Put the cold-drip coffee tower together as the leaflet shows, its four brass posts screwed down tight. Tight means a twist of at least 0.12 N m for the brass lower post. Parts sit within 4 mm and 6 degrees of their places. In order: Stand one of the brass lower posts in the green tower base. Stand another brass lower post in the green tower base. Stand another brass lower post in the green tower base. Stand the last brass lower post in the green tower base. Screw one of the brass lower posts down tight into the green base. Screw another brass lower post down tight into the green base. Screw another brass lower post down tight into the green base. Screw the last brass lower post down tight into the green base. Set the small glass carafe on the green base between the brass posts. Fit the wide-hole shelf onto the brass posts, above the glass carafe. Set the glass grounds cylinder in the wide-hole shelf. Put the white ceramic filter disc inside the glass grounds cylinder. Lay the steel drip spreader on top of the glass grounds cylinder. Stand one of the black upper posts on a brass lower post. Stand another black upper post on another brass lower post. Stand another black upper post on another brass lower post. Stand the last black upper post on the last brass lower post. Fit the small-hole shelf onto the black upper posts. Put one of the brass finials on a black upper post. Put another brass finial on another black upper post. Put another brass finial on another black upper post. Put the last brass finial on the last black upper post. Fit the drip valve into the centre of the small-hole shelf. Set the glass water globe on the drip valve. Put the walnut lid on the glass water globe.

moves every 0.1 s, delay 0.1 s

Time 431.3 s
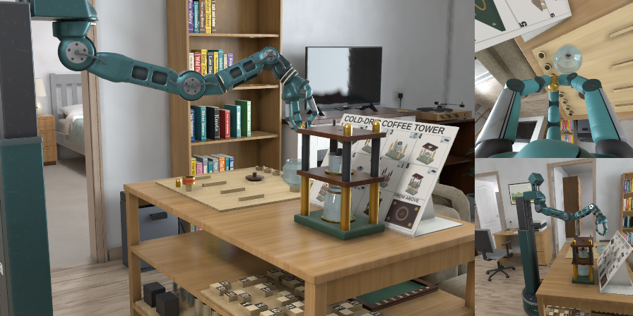C511 R550561710518598507409514539015t500485651i514508652m487508652e462527700

R504478432499510502500i487491492
R501478432500510501500i487491492
R498479432499510501500i488491492
R495479432499510501500i488491492
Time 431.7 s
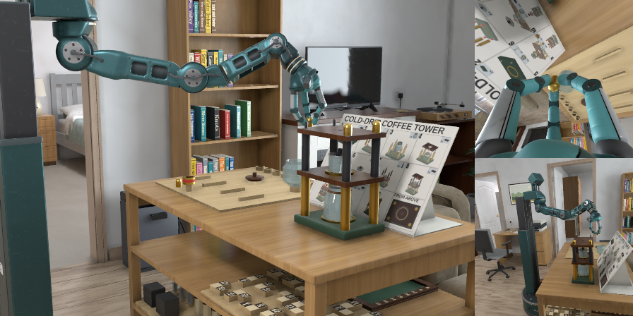C511 R552552681517599504416512552015t500485651i514508651m487508652e466520686

R493478432500511502500i488491493m512492493
R489477430500511502500i488491493m512492493
R486477430500511501500i488491493m512492493
R485481437499510501500i488491493m512492493
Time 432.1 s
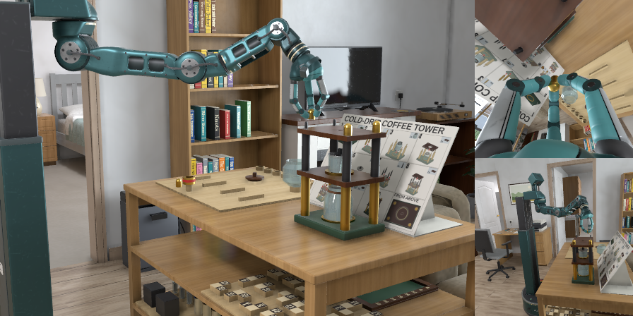C511 R548542649514599501425510566015t500485651i514508651m486508652e466511668

R486486448499508501500i488491493m512492493
R489494466499505501500i488491493m512492493
R494500481500503501500i488491493m512492493
R498502493i488491493m512492493
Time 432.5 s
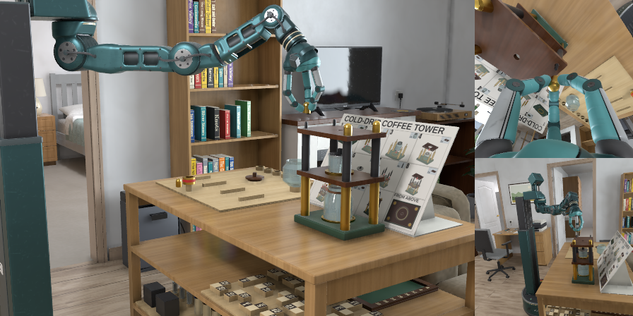C511 R543537630513599499432510573015t500485651i514508651m486508652e465507659

R499500498i488491493m512492493
Ri488491493m512492493
Ri488491493m512492493
Ri488491493m512492493
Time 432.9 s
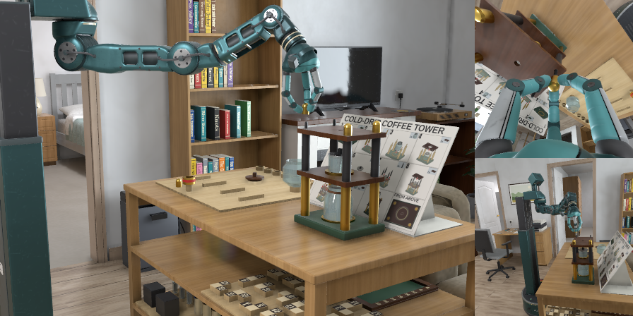C511 R543538629513599499433509574015t500485651i514508651m486508652e464507659

Ri488491493m512492493
Ri488491493m512491493
Ri488491493m512491493
Ri488491493m512491493
Ri488491493m512491493
Ri488491493m512491493
R501500501500500499500i488491493m512491493
R501501501501500498500i488491493m512491493
R501503501501500498500i488491493m512491493
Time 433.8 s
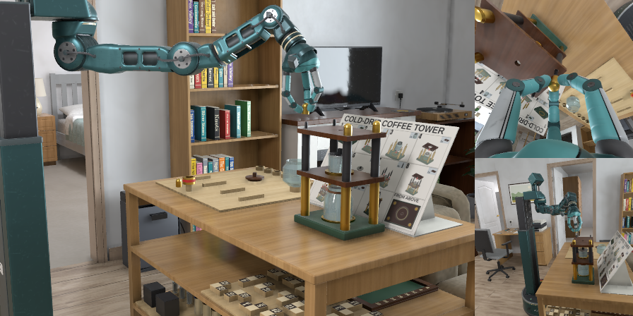C511 R543538629514599500433510574015t500485651i514508651m486508652e464508659

R501504500501500498500i488491492m512491492
R501504500501500498500i488491492m512491492
R500504500i488491493m512491493
R500504500i488491493m512491493
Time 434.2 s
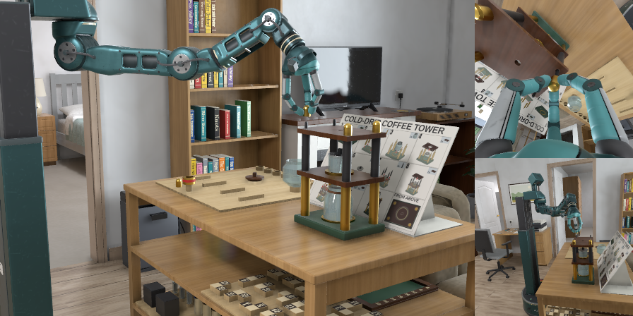C511 R543540629516599501433510574015t500485651i514508651m486508651e464511659

R500503500i488491493m512491493
R500504500i488491493m512491493
R500505500i488490493m512491493
R500506500i488490493m512491493
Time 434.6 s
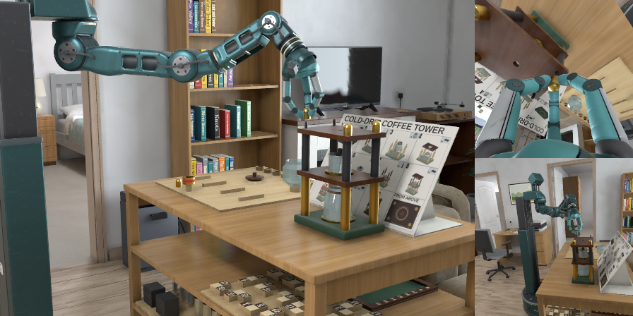C511 R544542629516599501433510574015t500485651i514508651m486508651e464512659

R499506500i488490493m512491493
R499506500i488490493m512491493
R500506500i488490493m512491493
R500507500i488490493m512491493
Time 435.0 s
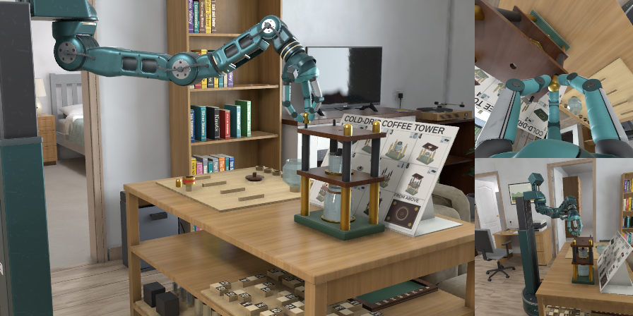C511 R544544629516599501433510574015t500485651i514508652m486508651e464514659

R500509501i488490492m512491492
R500507501i488490492m512491492
R500504500i488490492m512491492
R500501500i488490493m512491493
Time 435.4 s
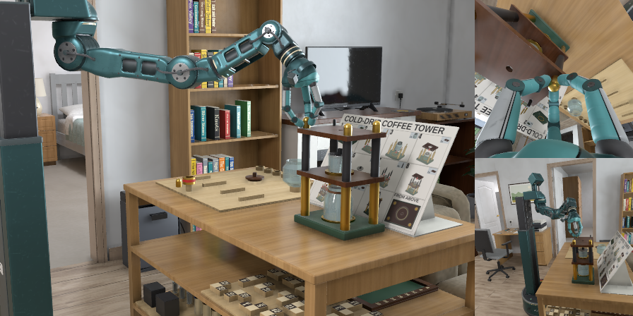C511 R544547629516599501433510574015t500485651i514508651m486508651e463516659

Ri488490493m512491493
Ri488490493m512491493
Ri488490492m512491493
Ri488490492m512491493
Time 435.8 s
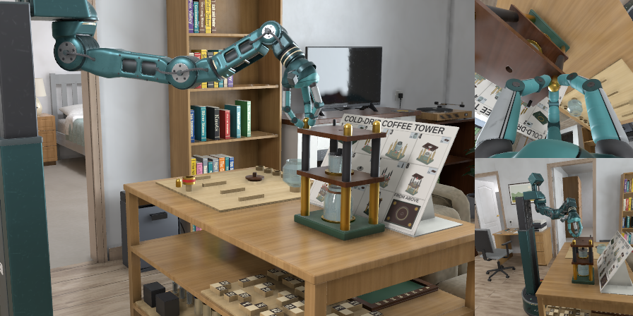C511 R544547629516599501433510574015t500485651i514508652m486508651e463516659

Ri488490492m512491493
Rt500507497i491492495m509493495
Rt500502499i497497499m503498499
Rt500499500i501500500m499500500
Rt500499500i501501500
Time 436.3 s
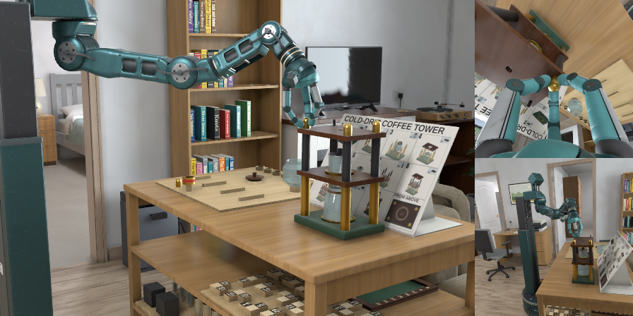C511 R544547629516599501433510574016t500485652i514508652m486508652e463516659

Rt500498500i501501500m499501500
Rt500498500i502501500m498501500
Rt500494500i505503500m495503500
Rt500494500i505503500m495503500
hold
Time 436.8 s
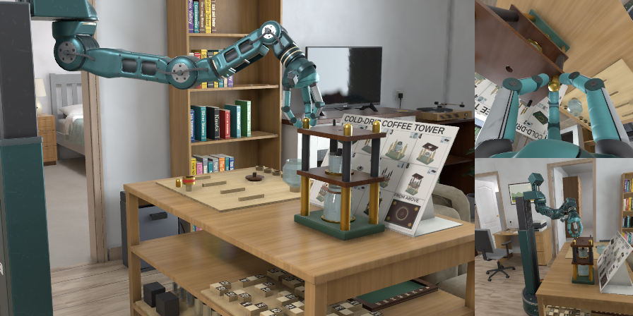C511 R544547629516599501433510574027t500479652i519511652m481511652e463516659

Rt500497500
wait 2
R500499500
R500493500
R500486501
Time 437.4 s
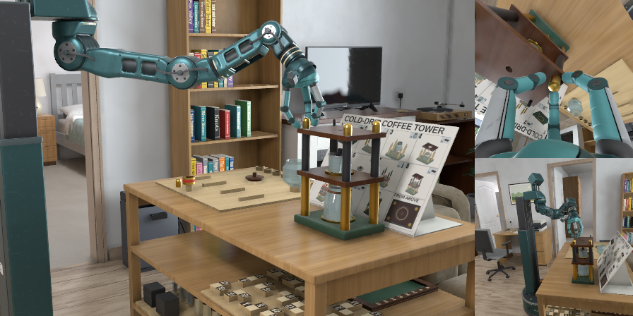C511 R544547629516599501433510574032t500476652i521512652m479512652e463516659

R499474503
R499467507500499500500
R500470517500498500500
R501482531500496501500
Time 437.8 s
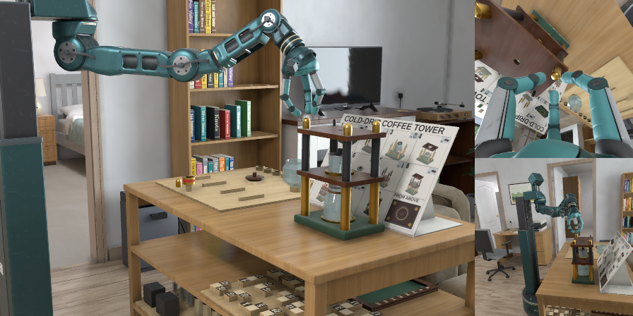C511 R544538630517599501433511573032t500476652i521512652m479512652e464510659

R500496548500494501500
R499507560500492501500
R495515567500491502500
R492516568500491502500
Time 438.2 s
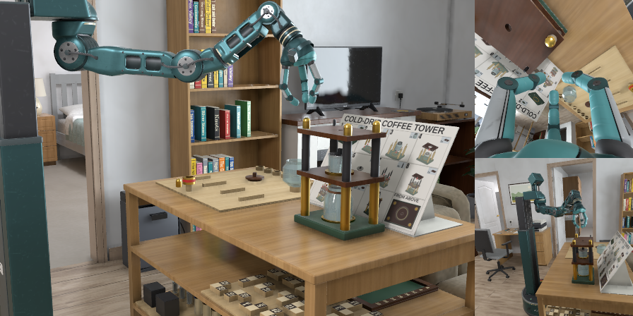C511 R543535651515599503426510567032t500476652i521512652m479512652e466517672

R489516566500491502500
R487515563500491502500
R484515560500491502500
R483515558501491502500
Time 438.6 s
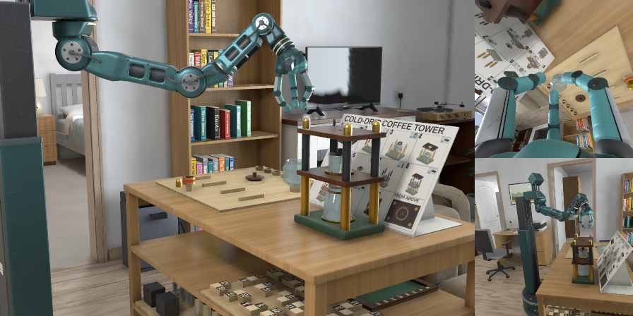C511 R539542678513599504418508557032t500476652i521512652m479512652e464528686

R481515557501491501500
R478515557500491501500
R474516557500491502500
R472515556500491502500
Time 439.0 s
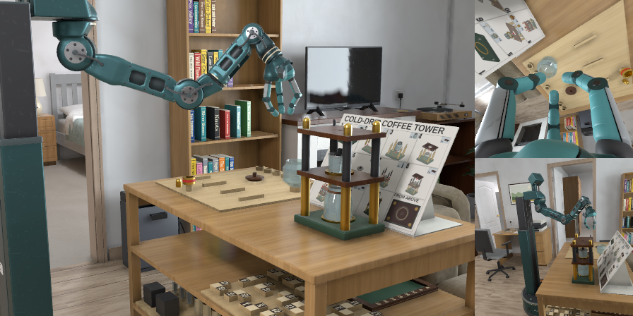C511 R530548702511599505411507545032t500476652i521512652m479512652e459537699

R470515553500491502500
R468516551499491502500
R467516549499491502500
R465516546500491501500
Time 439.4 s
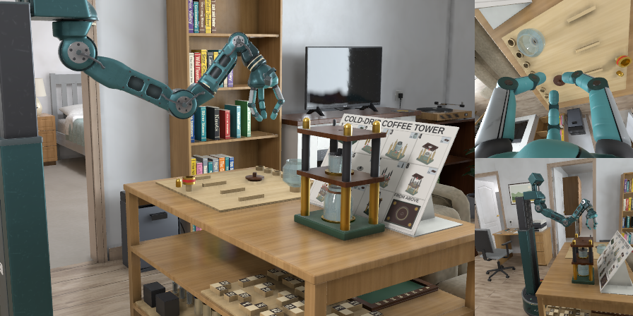C511 R519554722508599506407506535032t500476652i521512652m479512652e453543708

R465515543500491501500
R464514540499491502500
R463514538499491502500
R460516536500491501500
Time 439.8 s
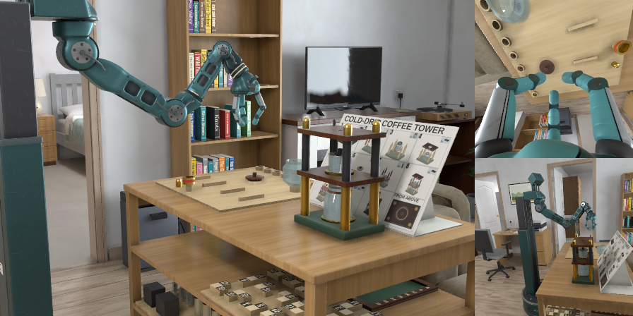C511 R505560740506600506403505523032t500476652i521512652m479512652e444550718

R458516535500491501500
R457515534499491501500
R456515531499491502500
R456516528499491502500
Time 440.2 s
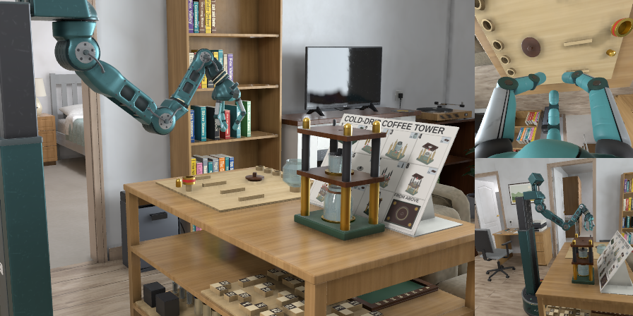C511 R488566755505600505401504510032t500476652i521512652m479512652e432557725

R457515525499491501500
R457515522499491501500
R456515520499491501500
R455515519499491501500
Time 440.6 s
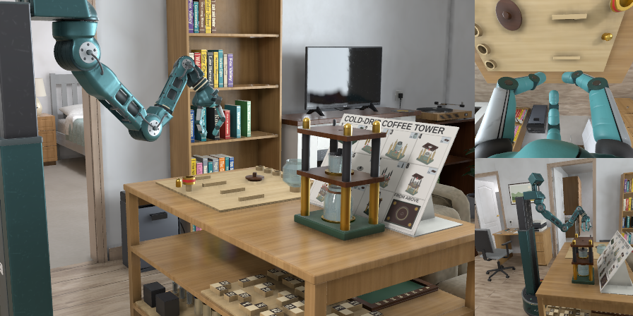C511 R469573766503600504400503497032t500476652i521512652m479512652e421564728

R453515517499491501500
R453516514499491501500
R453516511499491501500
R454516509499491501500
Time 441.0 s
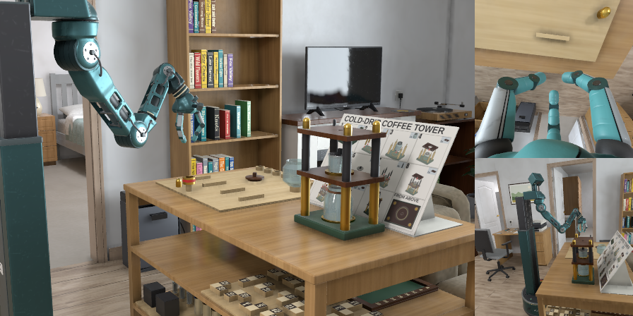C511 R450579773502600503401502484032t500476652i521512652m479512652e409569729

R456515507499491501500
R459515505499492501500
R462515502499493500500
R466516501499493500500
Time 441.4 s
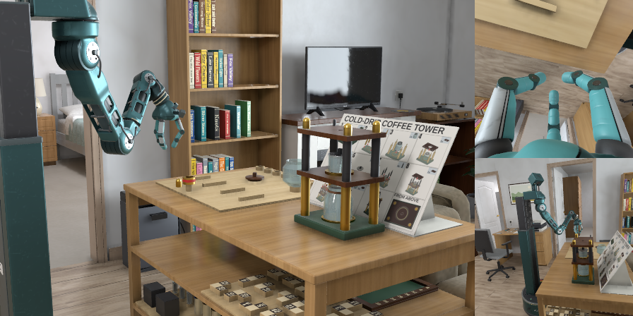C511 R430586776501600501404501471032t500476652i521512652m479512652e396576725

R476514500499495501500
R487511500499497501500
R495506500
hold
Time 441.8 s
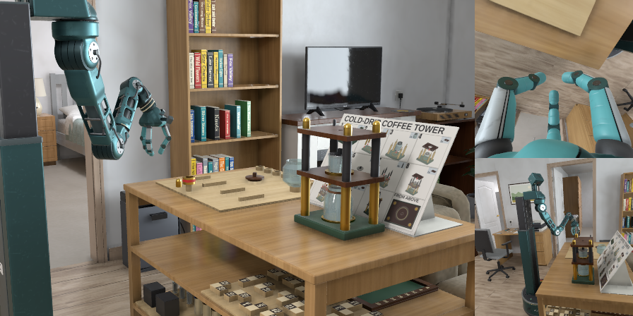C511 R421592776501600500407500464032t500476652i521512652m479512652e392578722

R500500500
hold
hold
B498500495
B493500486
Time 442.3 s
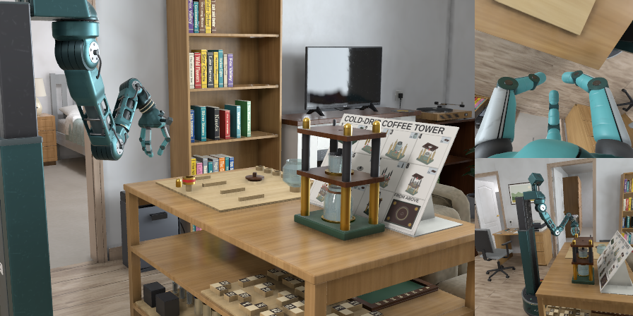C511 R421592776500600500407500464032t500476652i521512652m479512652e392578722

B488500475
B483501466
B478501456
R500499499 B473501448
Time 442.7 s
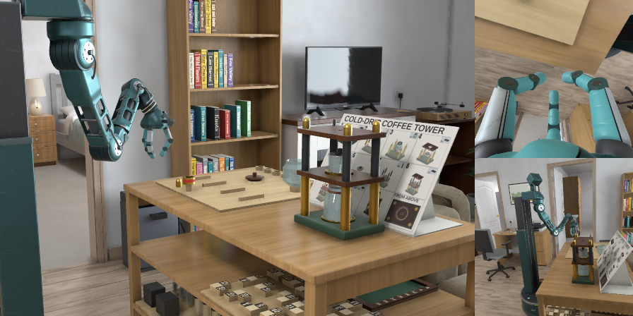C511 R425592767500600500404500474032t500476652i521512652m479512652e391578716

B470502441
R500500499 B466502433
B463502427
B461503423
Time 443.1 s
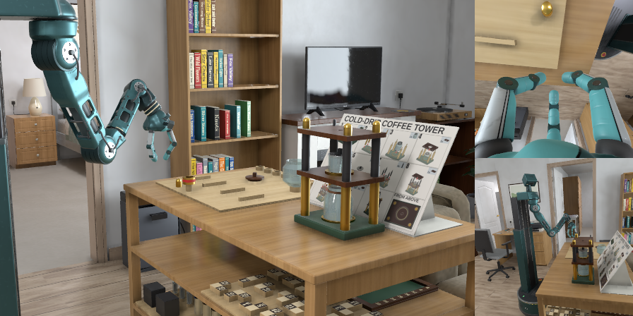C511 R430592748500600500400500492032t500476652i521512652m479512652e387578704

B460503418
R500500500 B458503417
B457503416
B457504415
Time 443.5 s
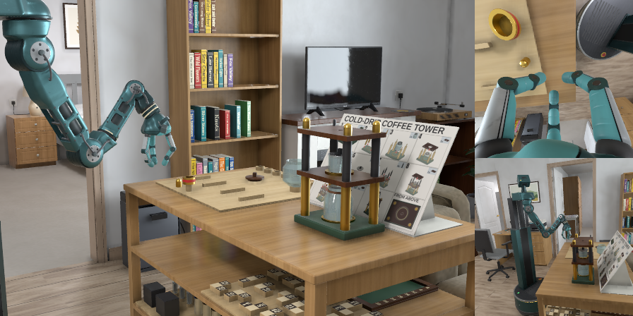C511 R431592722500600500401500516032t500476652i521512652m479512652e378578690

B458504416
B459503420
B461503425
B464503429
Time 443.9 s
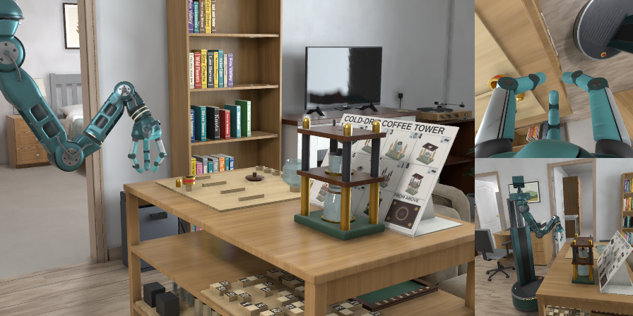C511 R426592701500600500407500536032t500476652i521512652m479512652e370578681

B467503434
B470502443
B474502451
B479501459
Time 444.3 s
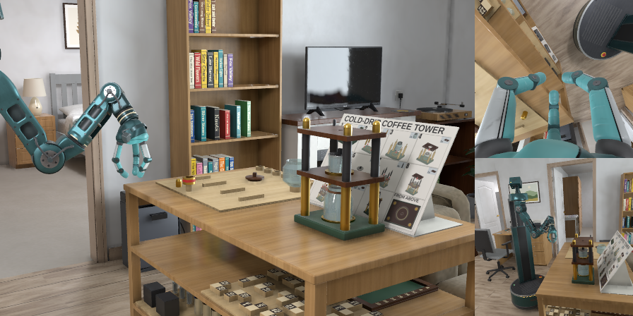C511 R418592683500600500415500553032t500476652i521512652m479512652e359578673

R501500501 B484501467
R501500501 B488501477
B493501486
R500500501 B500501495
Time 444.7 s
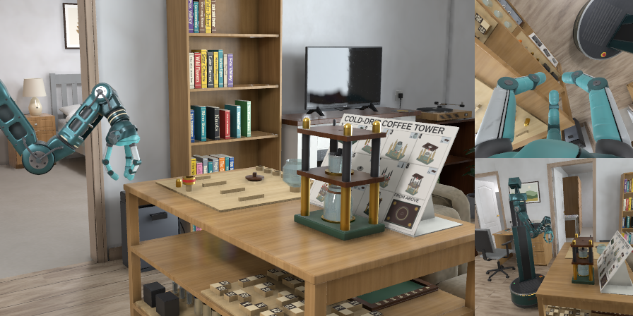C511 R413592675500600500420500560032t500476652i521512652m479512652e352578670

B509501499
R502501500 B519501498
B530500496
B541500494
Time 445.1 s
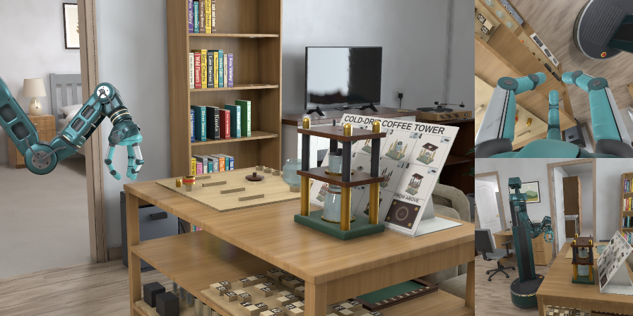C511 R419592674500600499420501559032t500476652i521512652m479512652e359578668

B550500495
B557500496
B563500496
B568500497
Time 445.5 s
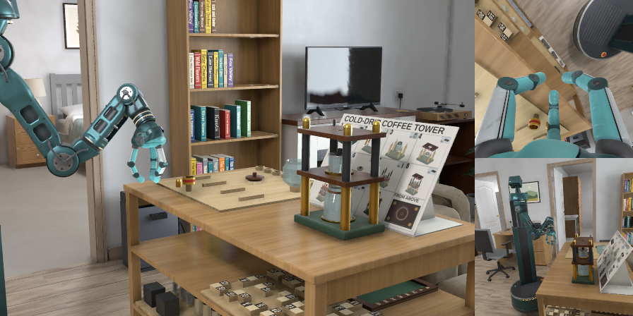C511 R441592663500600500420500560032t500476652i521512652m479512652e379578659

B571500497
B572499497
B570499497
B567499499
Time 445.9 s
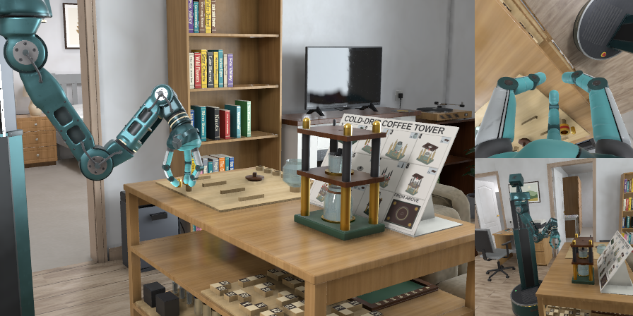C511 R468592651500600500420500560032t500476652i521512652m479512652e406578646

B563499500
B557499500
B548500501
B539500501
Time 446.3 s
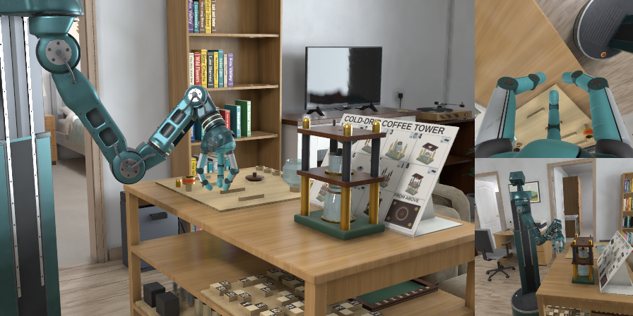C511 R490592640500600500420500560032t500476652i521512652m479512652e428578636

B530500500
B519500499
B508500501
B502500506
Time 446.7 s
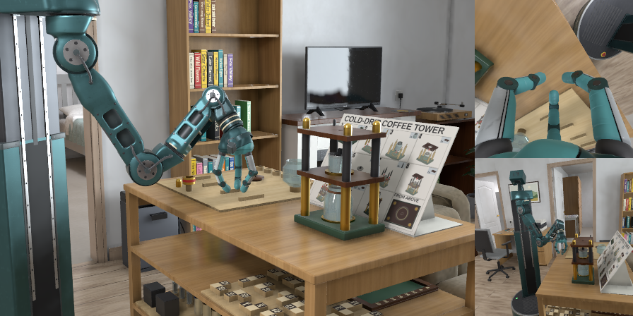C511 R498592636500600500420500560032t500476652i521512652m479512652e436578632

B501500515
B502500526
B502500535
R501501500 B503500544
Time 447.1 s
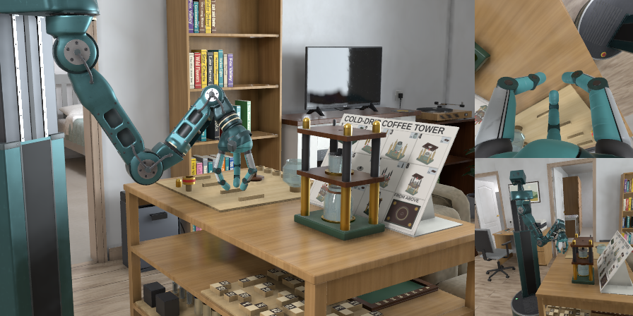C511 R497592644500600500417500555032t500476652i521512652m479512652e436578636

R500500501 B504500552
B506500559
B506500566
B506500572
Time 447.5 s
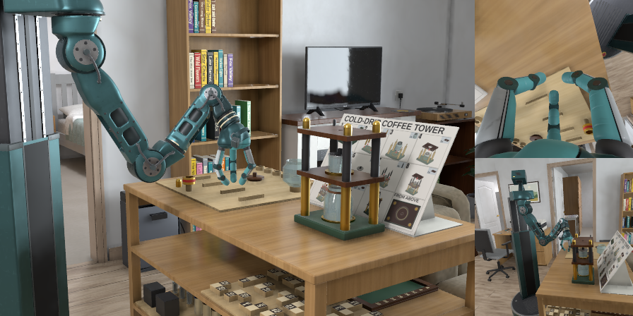C511 R495592660500600500410500543032t500476652i521512652m479512652e436578642

R500500501 B506500578
R499500501 B507500581
B508500584
B508500585
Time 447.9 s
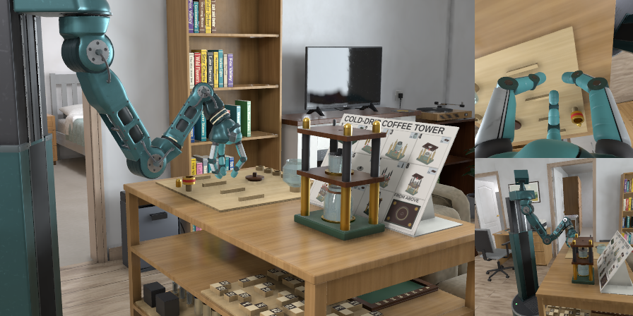C511 R487592687500600500402500519032t500476652i521512652m479512652e434578656

B508500586
B507500585
B507500583
B507500580
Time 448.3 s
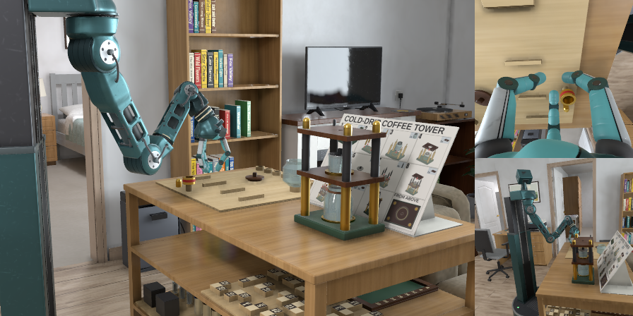C511 R474592708500600500400500498032t500476652i521512652m479512652e430578665

B507500576
B506500570
B505500563
B505500555
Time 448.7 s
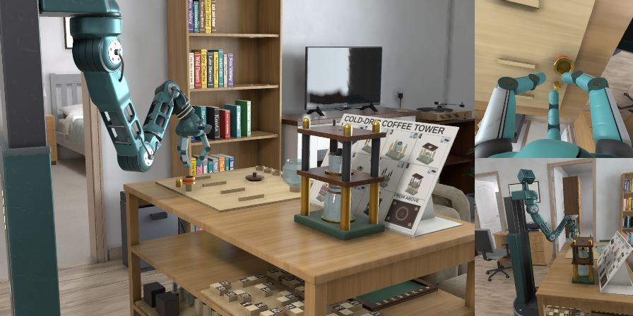C511 R458592725500600500403500477032t500476652i521512652m479512652e423578674

B505500547
R501500499 B504500538
B502500529
B501500519
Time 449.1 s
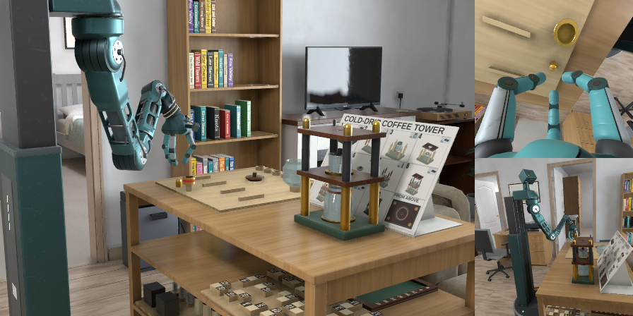C511 R446592734500600500407500464032t500476652i521512652m479512652e418578679

B501500509
R500499499
hold
R501500500
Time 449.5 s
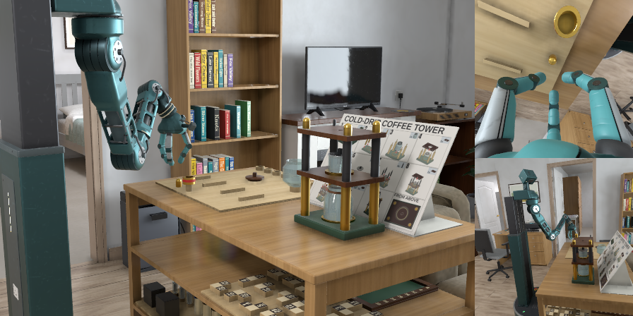C511 R444592735500600500408500462032t500476652i521512652m479512652e417578680

hold
hold
R502504499
R505508498500501500500
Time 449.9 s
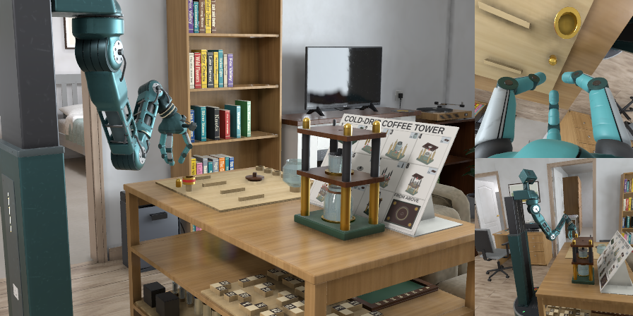C511 R444592735500600500408500462032t500476652i521512652m479512652e417578680

R508514496500502500500
R510517495500502500500
R509515496500502500500
R507511497
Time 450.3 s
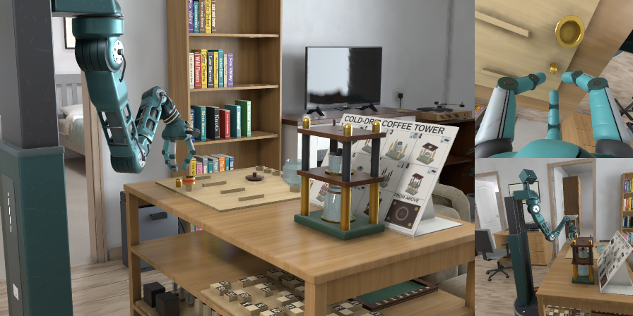C511 R448598734500600500407500464032t500476652i521512652m479512652e417579677

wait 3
R500500500
hold
hold
R499508500
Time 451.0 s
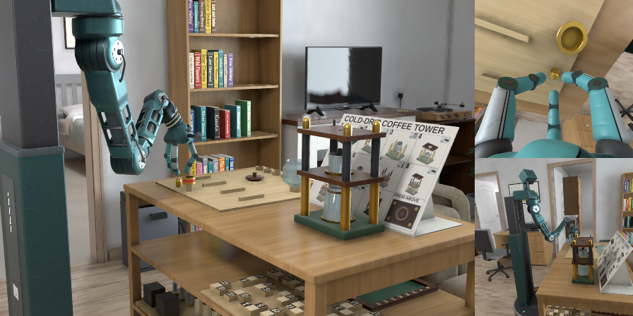C511 R449600733500600500406500465032t500476652i521512652m479512652e418580675

R498516499
R498522499
R499522499t500501500i498499500m501499500
R500515500t500507500i493496500m506496500
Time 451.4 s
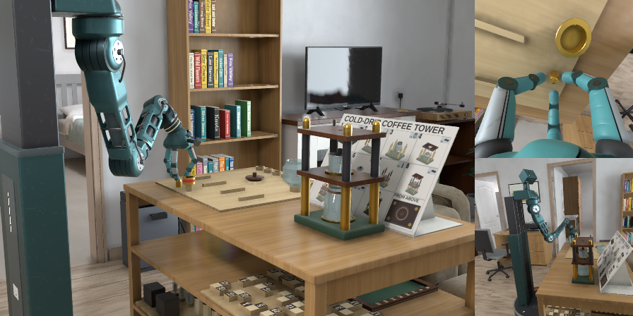C511 R448607733500600500406500465032t500476652i521512652m479512652e416582671

R500508500t500511500i490494500m509495500
Rt500511500i490494500m510494500
Rt500502499i496498498m504498498
Rt500506496i490494494m509495494
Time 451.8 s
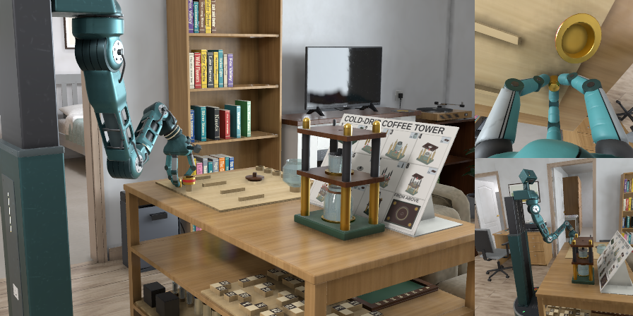C511 R448610733500600500406500465017t500484653i515508653m485508653e416582670

Rt500512493i483490488m516491489
Rt500515492i480488487m519489488
Rt500515492
hold
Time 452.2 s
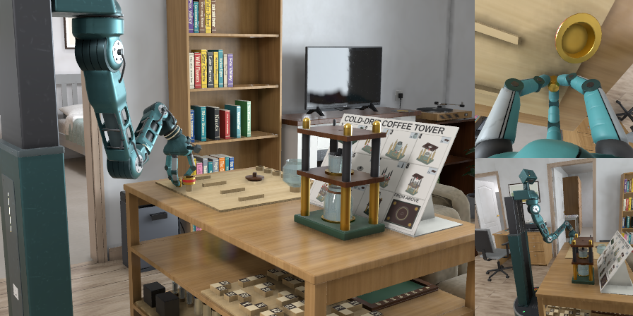C511 R448610733500600500406500465014t500485651i513508651m487508651e416582670

hold
R500493500
R500484500
R501471500
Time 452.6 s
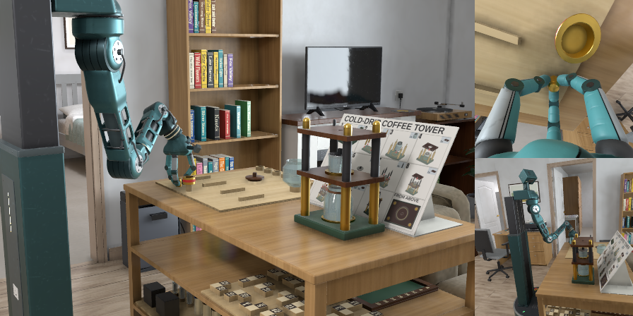C511 R448609733500600500406500465014t500485651i513508651m487508651e416582671

R502461500500501500500
R507456500500502500500
R515458500500504501500
R527465500500507501500
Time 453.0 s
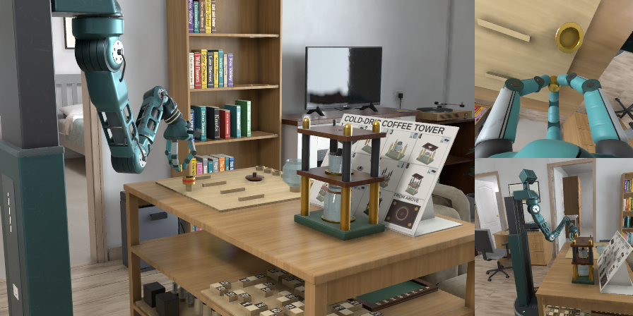C511 R450592733500600500406501467014t500485651i513508651m487508651e420577681

R538473498500510500500
R544479496500511499500
R545481493500512498500
R547481491500512498500
